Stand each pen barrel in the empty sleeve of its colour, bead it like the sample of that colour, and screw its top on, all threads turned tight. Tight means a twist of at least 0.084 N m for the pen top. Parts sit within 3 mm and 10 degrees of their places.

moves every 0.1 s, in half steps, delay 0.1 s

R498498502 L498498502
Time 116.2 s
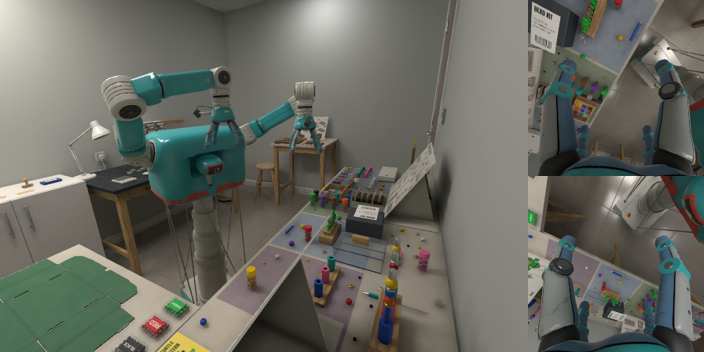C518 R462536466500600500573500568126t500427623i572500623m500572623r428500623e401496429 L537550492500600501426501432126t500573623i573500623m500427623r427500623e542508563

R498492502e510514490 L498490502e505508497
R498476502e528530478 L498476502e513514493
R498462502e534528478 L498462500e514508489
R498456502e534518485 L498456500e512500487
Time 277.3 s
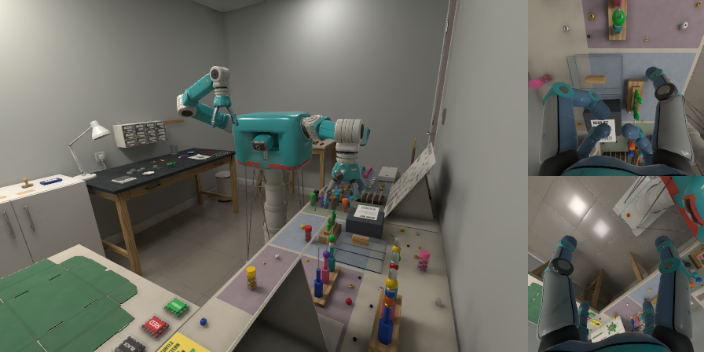C518 R450526546499600500586500448126t500427623i572500623m500572623r428500623e397504583 L557580425500600500403500475067t500562626i519500591m500481591r480500591e584538491

Lt500503499
Lt500503499
Lt500503499
L501500514500486502500t500503499
L503504532502468502500t500503498
L506508546505454503500t500503498
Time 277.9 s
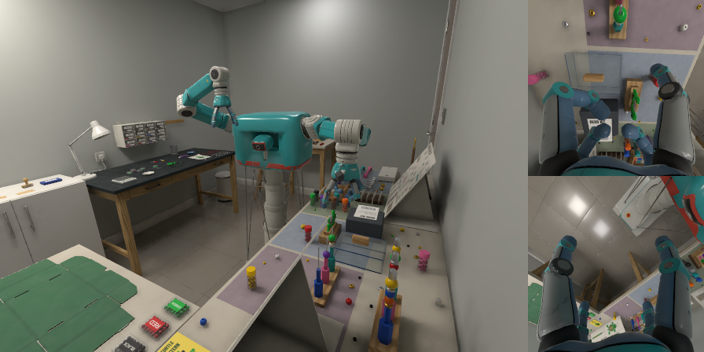C518 R450526546500600500586500448126t500427623i572500623m500572623r428500623e397504583 L557580427500600500405500468072t500567624i519500591m500481591r480500591e586539491

L507510554505444505500t500503498
L506512558503440505500
L504512558503438505500t500500499
L505512560506436507500t500499500
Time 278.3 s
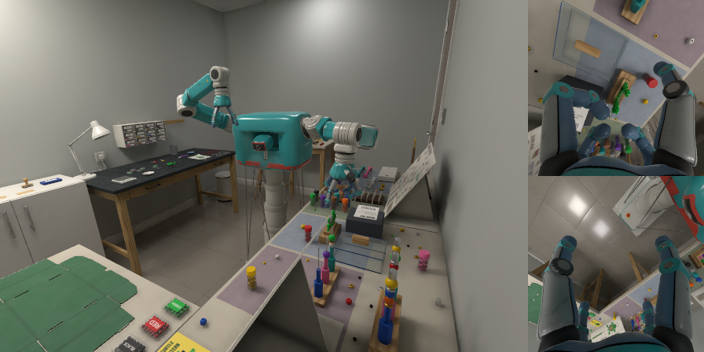C518 R450526546500600500586500448126t500427623i572500623m500572623r428500623e397504583 L558583439496600502427498431075t500570622i519500591m500481591r480500591e598541497

L507512560504436507500t500498500
L507512560502436508500t500498501
L505512560502436508500t500498501
L505512560501438506500
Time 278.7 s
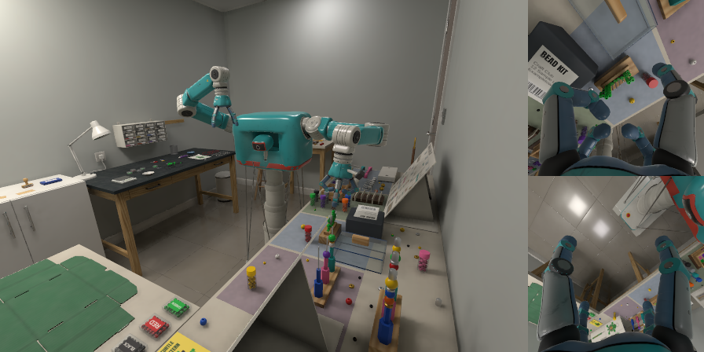C518 R450526546500600500586500448126t500427623i572500623m500572623r428500623e397504583 L559587452490600499468496405073t500568622i519500591m500481591r480500591e611540505

L506512558501438506500
L506512558500436508500
L505512560499436506500
L505514560499438506500
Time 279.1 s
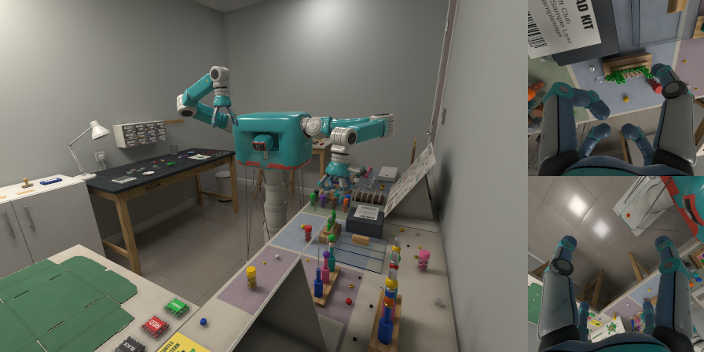C518 R450526546500600500586500448126t500427623i572500623m500572623r428500623e397504583 L560590465488599493516495401072t500567623i519500591m500481591r480500591e621533514

L504514558497438507500
L504518556497442505500
L503524551497448503500
L503540534498464502500
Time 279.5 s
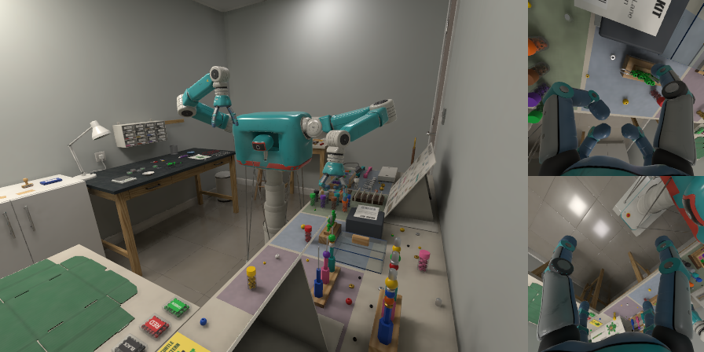C518 R450526547499600500586500448126t500427623i572500623m500572623r428500623e397504583 L560594477489598485557494418072t500567623i519500591m500481591r480500591e624520522

L503558516
L501570506
L500572502
L500562502
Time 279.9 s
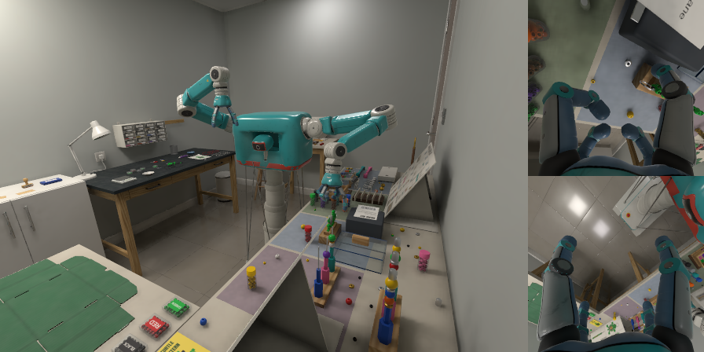C518 R450526546499600500586500448126t500427623i572500623m500572623r428500623e397504583 L561608481490598483566494425072t500567623i519500591m500481591r480500591e625526521

L500548500
L502528500
hold
L500498502
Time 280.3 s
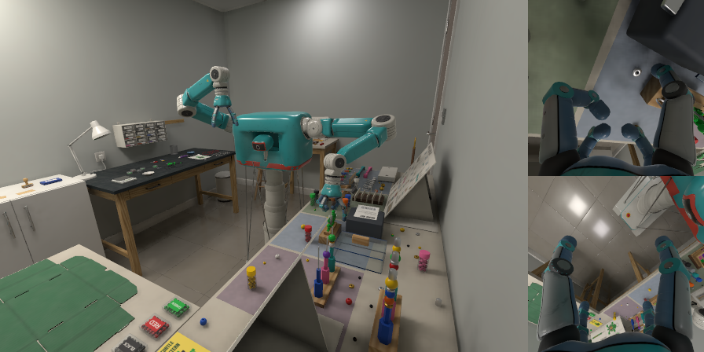C518 R450526546499600500586500448126t500427623i572500623m500572623r428500623e397504583 L561617480490598483566494425072t500567623i519500591m500481591r480500591e626536519

hold
hold
hold
hold
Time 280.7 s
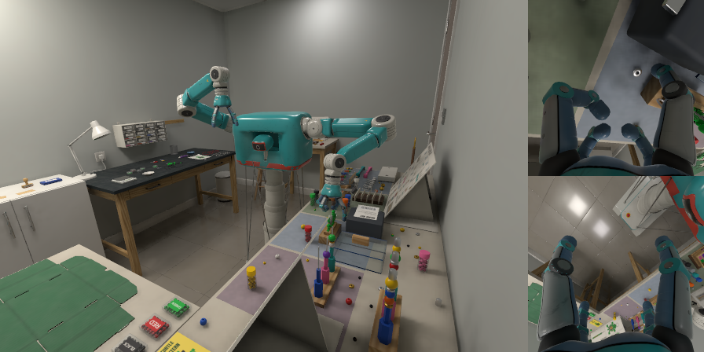C518 R450526546499600500586500448126t500427623i572500623m500572623r428500623e397504583 L561617481490598483566494425072t500567623i519500591m500481591r480500591e626536519

L498512498
L497524497
L498526498
L500520500
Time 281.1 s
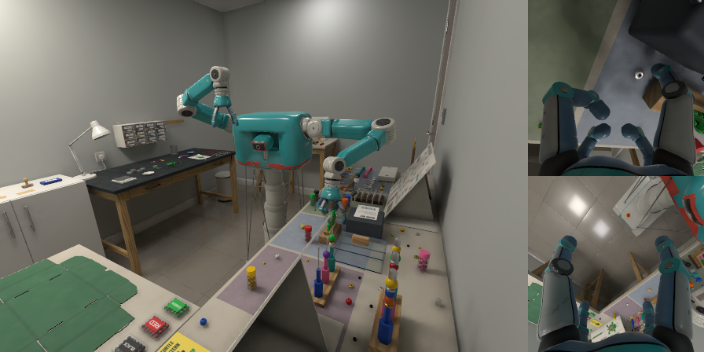C518 R450526546499600500586500448126t500427623i572500623m500572623r428500623e397504583 L560621480490598483566494425072t500567623i519500591m500481591r480500591e625540519

L500514502
L500510502
hold
hold
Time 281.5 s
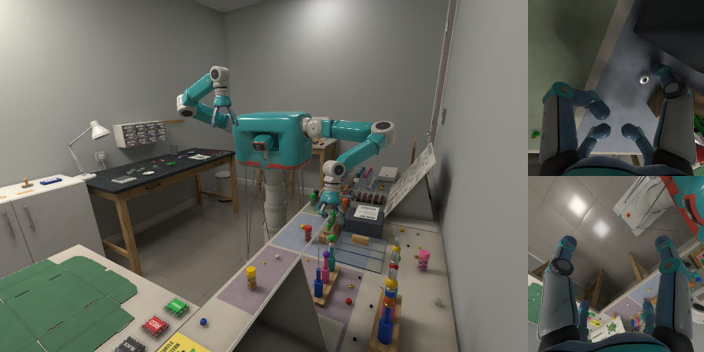C518 R450526546499600500586500448126t500427623i572500623m500572623r428500623e397504583 L560624480490598483566494425072t500567623i519500591m500481591r480500591e625543519

Lt500502499
Lt500501499
hold
L497496505t500499500
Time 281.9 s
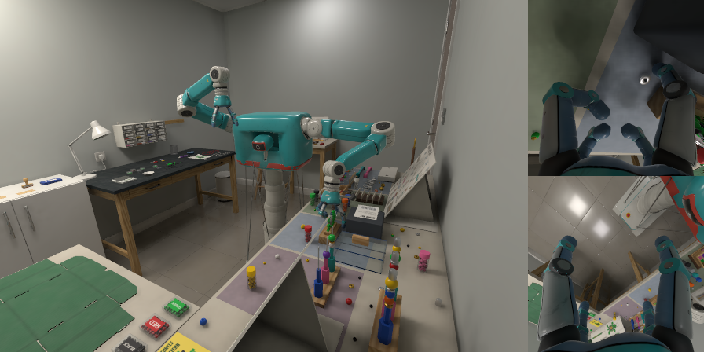C518 R450526546499600500586500448126t500427623i572500623m500572623r428500623e397504583 L560624480490598483566494425074t500568622i519500591m500481591r480500591e625543519

L492494510t500498500
L489496515
L487496517t500498500
L487498517t500498500
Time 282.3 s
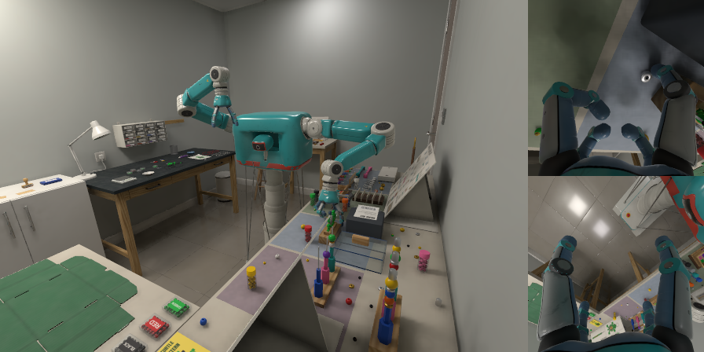C518 R450526546499600500586500448126t500427623i572500623m500572623r428500623e397504583 L558624482490598483566494425072t500566622i519500591m500481591r480500591e625544519

L489498515t500498500
L492498510t500498500
Lt500498500
Lt500498500
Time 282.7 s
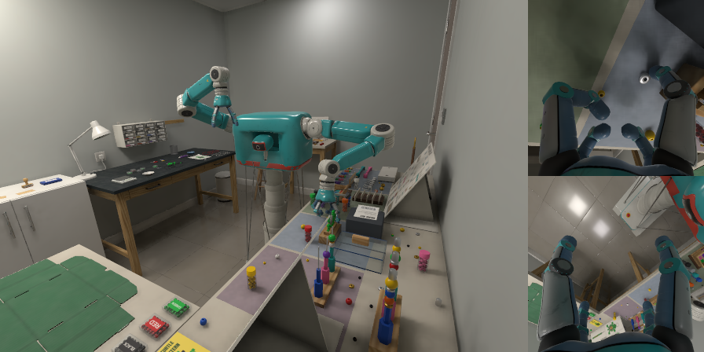C518 R450526546499600500586500448126t500427623i572500623m500572623r428500623e397504583 L556624485490598483566494425069t500563622i519500591m500481591r480500591e624546518

Lt500498500
Lt500498500
Lt500498500
Lt500498500
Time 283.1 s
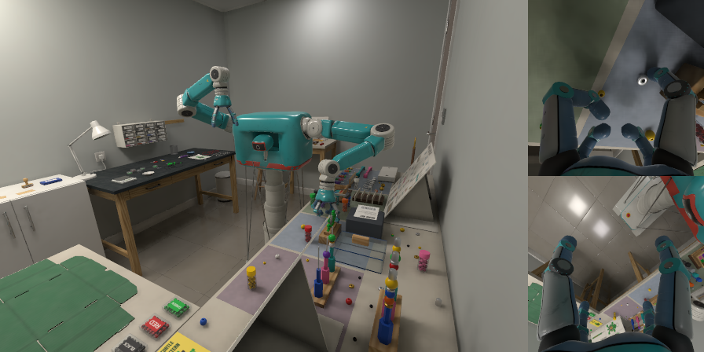C518 R450526546499600500586500448126t500427623i572500623m500572623r428500623e397504583 L556624485490598483566494425066t500560622i519500591m500481591r480500591e624546518

Lt500498500
Lt500498500
Lt500498500
Lt500498500
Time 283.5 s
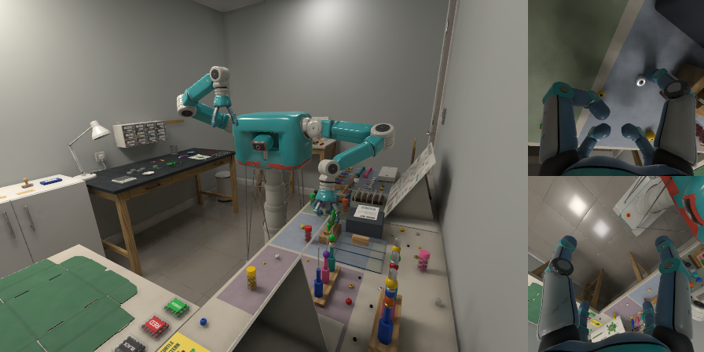C518 R450526546499600500586500448126t500427623i572500623m500572623r428500623e397504583 L556624485490598483566494425064t500558622i519500591m500481591r480500591e624546518

L497498505t500498500
L494498509t500498500
L491496514
L487496517
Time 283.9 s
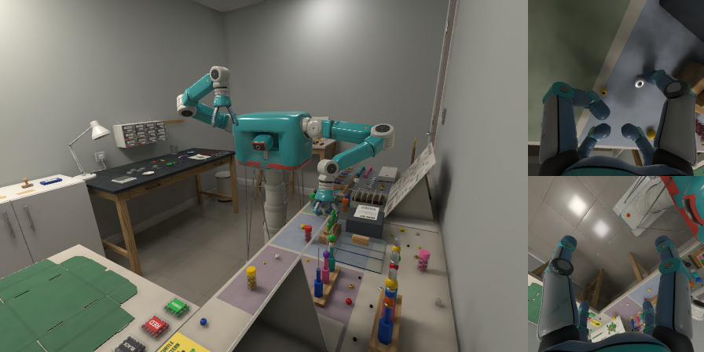C518 R450526546499600500586500448126t500427623i572500623m500572623r428500623e397504583 L555624486490598483566494425062t500556622i519500591m500481591r480500591e624546518

L485498517
L487498517
L490498512
hold
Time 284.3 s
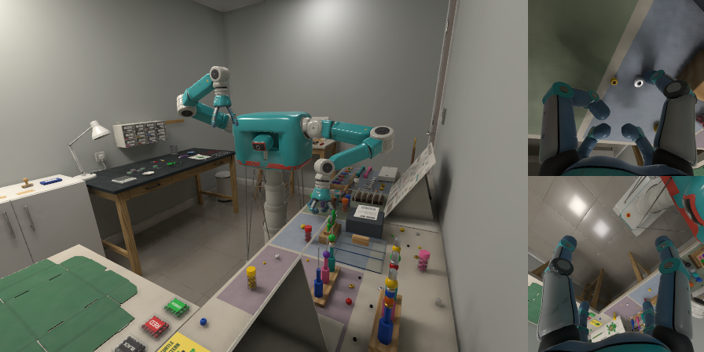C518 R450526546499600500586500448126t500427623i572500623m500572623r428500623e397504583 L552624489490598483566494425061t500555622i519500591m500481591r480500591e624548518

hold
hold
hold
hold
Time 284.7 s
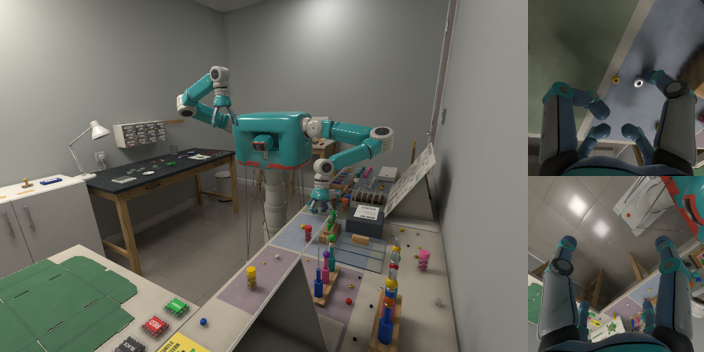C518 R450526546499600500586500448126t500427623i572500623m500572623r428500623e397504583 L552624489490598483566494425061t500555622i519500591m500481591r480500591e623549517

hold
L496498509
L490498519
L486496521
L488496519
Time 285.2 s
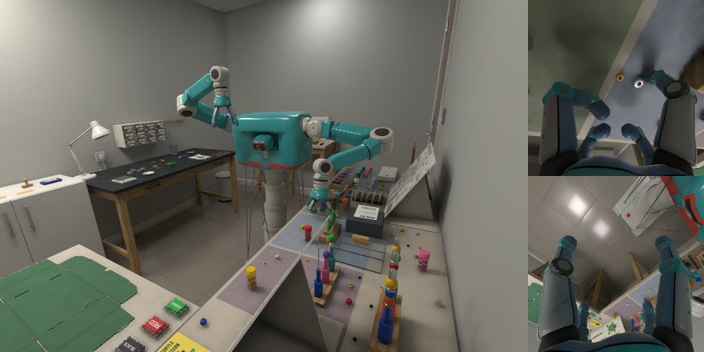C518 R450526546499600500586500448126t500427623i572500623m500572623r428500623e397504583 L551624491490598483566494425061t500555622i519500591m500481591r480500591e623550517

L492498512
hold
L500498502
hold
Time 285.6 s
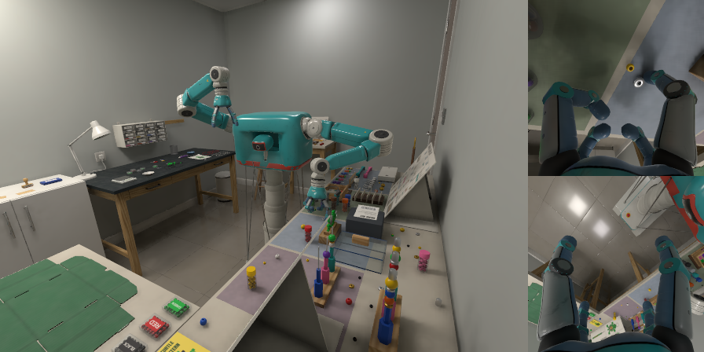C518 R450526546499600500586500448126t500427623i572500623m500572623r428500623e397504583 L549624494490598483566494425061t500555622i519500591m500481591r480500591e622552517

hold
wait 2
L502486500
L502476498
L496464493
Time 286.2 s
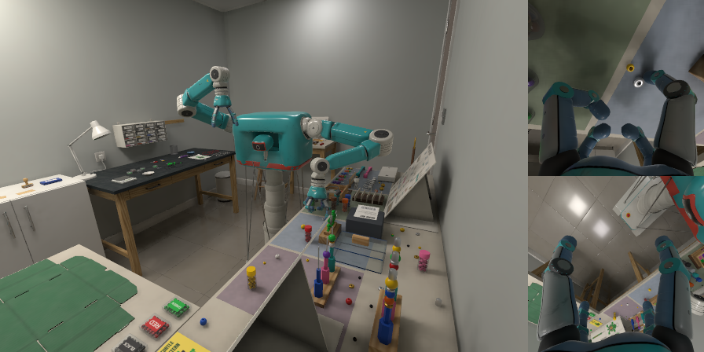C518 R450526546499600500586500448126t500427623i572500623m500572623r428500623e397504583 L549623494490598483566494425061t500555622i519500591m500481591r480500591e623551517

L491454486
L483454467
L477460452
L480470455
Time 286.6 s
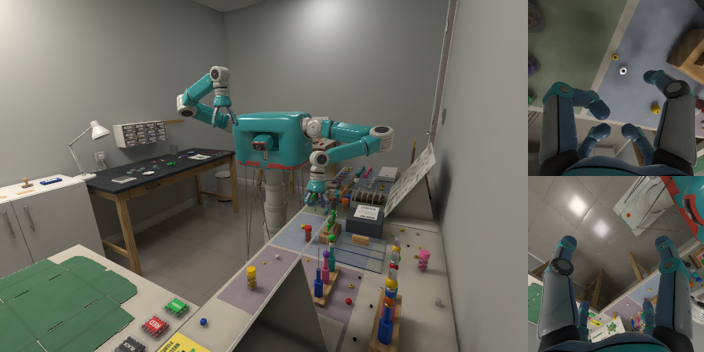C518 R450526547499600500586500448126t500427623i572500623m500572623r428500623e397504583 L547616491490598483566494425061t500555622i519500591m500481591r480500591e621548515

L485478468
L493486485
hold
hold
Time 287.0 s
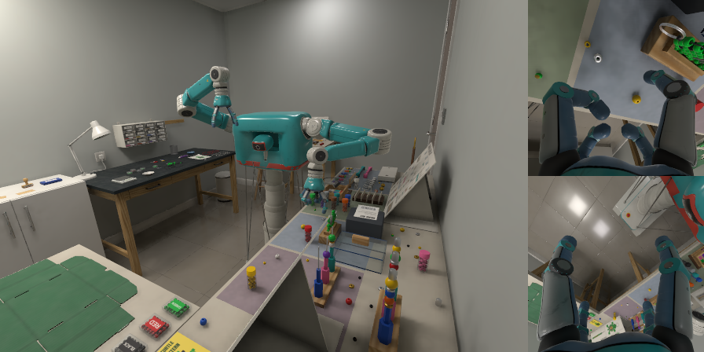C518 R450526546499600500586500448126t500427623i572500623m500572623r428500623e397504583 L543610482490598483566494425061t500555622i519500591m500481591r480500591e618549511

hold
Lt500501500i502500504m500499503r499500504
Lt500505502i514500520m500492518r486500520
Lt500511502i542500530m500472531r456500530
Lt500514501i567500516m500458528r436500518
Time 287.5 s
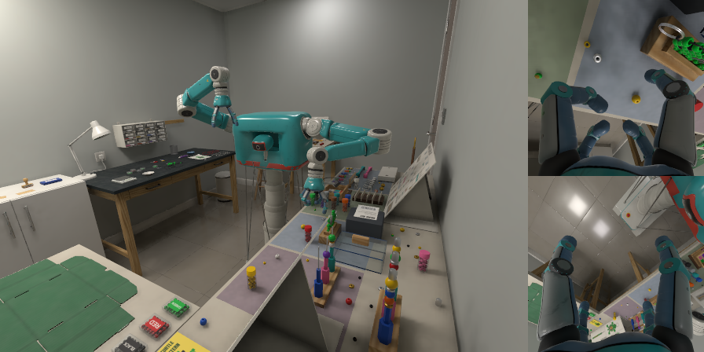C518 R450526546499600500586500448126t500427623i572500623m500572623r428500623e397504583 L543610482490598483566494425069t500559623i526500604m500477603r474500605e618549511

Lt500511499i557500502m500456513r440500498
Li535500490r466500490
Li513500492m500486498r486500491
Lt500501500i508500494r493500494
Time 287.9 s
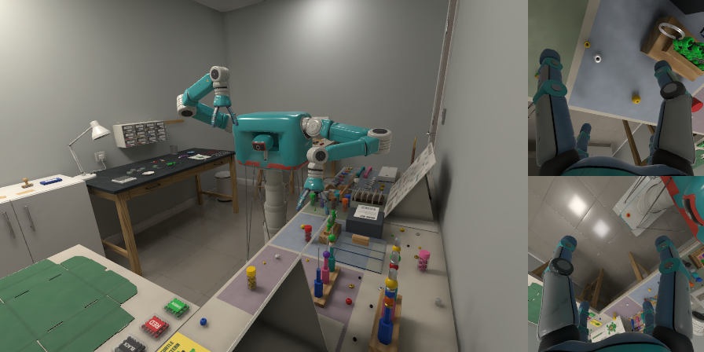C518 R450526546499600500586500448126t500427623i572500623m500572623r428500623e397504583 L543610482490598483566494425126t500572623i591500613m500430624r409500613e618549511

Li503500497
Lr497500498
Lt500489500i504500497m500509500r498500499
Lt500488500m500512500
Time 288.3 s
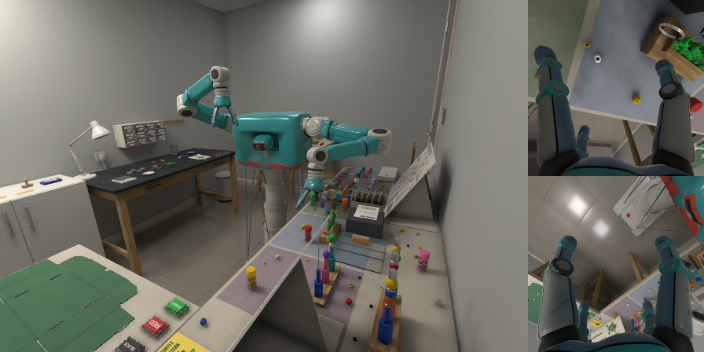C518 R450526546499600500586500448126t500427623i572500623m500572623r428500623e397504583 L543610482490598483566494425126t500572623i592500612m500428623r404500608e618549511

Lt500489500m500511500
Lt500492500m500511500
Lt500494500m500511500
Lt500495500m500511500
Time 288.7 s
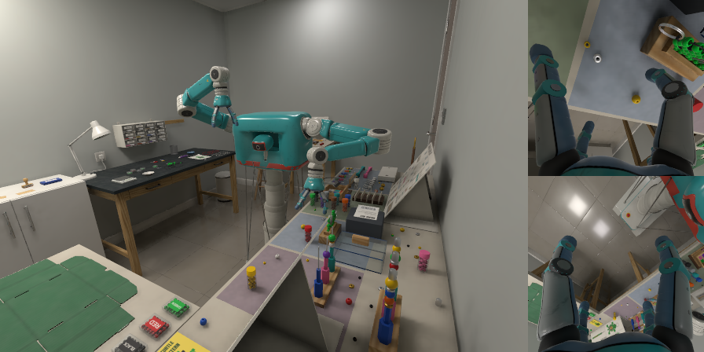C518 R450526546499600500586500448126t500427623i572500623m500572623r428500623e397504583 L543610482490598483566494425101t500557624i595500610m500443623r403500608e618549511

Lt500495500m500511500
Lt500494499m500511497
Lt500493499m500511494
Lt500492500m500512491
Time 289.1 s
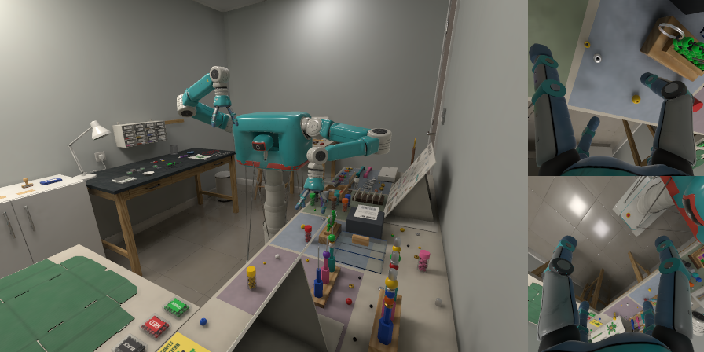C518 R450526546499600500586500448126t500427623i572500623m500572623r428500623e397504583 L543610482490598483566494425080t500550623i595500610m500457622r403500608e618549511

Lt500492499m500513491
Lt500492497m500512494
Lt500490493m500511497
Lt500489490m500509499
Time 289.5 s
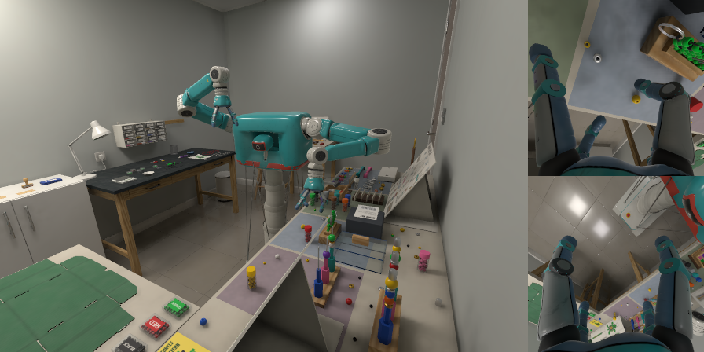C518 R450526546499600500586500448126t500427623i572500623m500572623r428500623e397504583 L543610482490598483566494425054t500540621i595500610m500472612r403500608e618549511

Lt500488492m500506499
Lm500505499
Lt500494498
Lt500495499
